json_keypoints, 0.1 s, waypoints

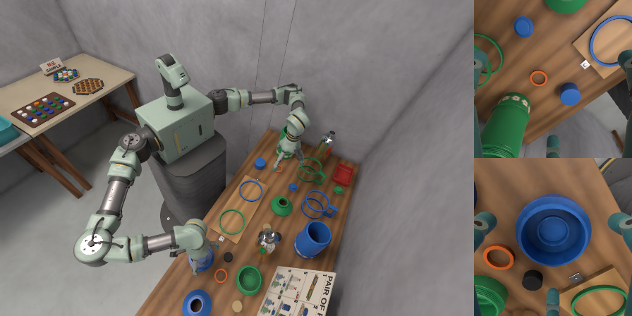R 439 -252 75, 0 0 -100, -60 80 0, 129, tips 0 -73 147, 62 36 147, -62 36 147. L 430 296 223, 0 0 -100, 0 -100 0, 142, tips 0 82 147, 71 -41 147, -71 -41 147. Base. Camera 698 -355 1025, -42 47 -78, 71 70 4
{"right": {"points": [439.0, -252.3, 194.7, 483.7, -311.8, 74.7, 394.2, -192.8, 74.7], "thumb": [0.0, -73.3, 146.8], "index": [62.4, 36.0, 146.9], "middle": [-62.4, 36.0, 146.9]}, "left": {"points": [430.0, 296.5, 343.0, 429.8, 215.3, 223.1, 429.7, 377.4, 222.9], "thumb": [0.0, 82.0, 146.6], "index": [71.1, -41.0, 146.5], "middle": [-71.1, -41.0, 146.5]}, "base": [0.0, 0.0, 0.000]}

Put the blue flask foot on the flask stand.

{"right": {"points": [439.0, -252.4, 154.7, 483.9, -311.9, 34.7, 394.0, -192.6, 34.7], "thumb": [0.0, -74.0, 146.9], "index": [62.7, 36.2, 146.8], "middle": [-62.8, 36.2, 146.8]}, "left": {"points": [429.8, 297.2, 342.9, 429.7, 216.0, 223.0, 429.6, 378.1, 222.8]}, "base": [-0.1, 0.1, 0.000]}
